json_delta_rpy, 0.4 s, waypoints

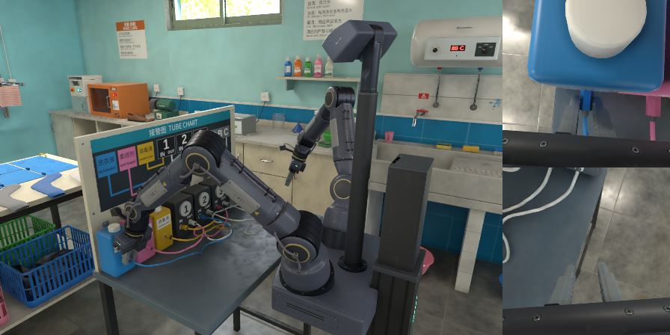R 418 -427 116, 33 14 -93, 39 -92 0, 30. L 591 355 62, 40 0 -92, 0 -100 1, 17. Base. Camera -292 976 691, 52 -80 -31, -84 -54 -1

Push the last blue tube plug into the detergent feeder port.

{"right": {"position": {"x": 2.3, "y": 0.4, "z": -0.7}, "rotation": {"roll": 0.0, "pitch": 0.1, "yaw": 0.0}}, "left": {"position": {"x": -1.3, "y": 0.2, "z": -0.4}, "rotation": {"roll": 0.2, "pitch": -1.6, "yaw": 0.0}, "grip": 0.00}, "base": {"forward": 0.8, "left": 0.1, "turn_left": -0.1}}
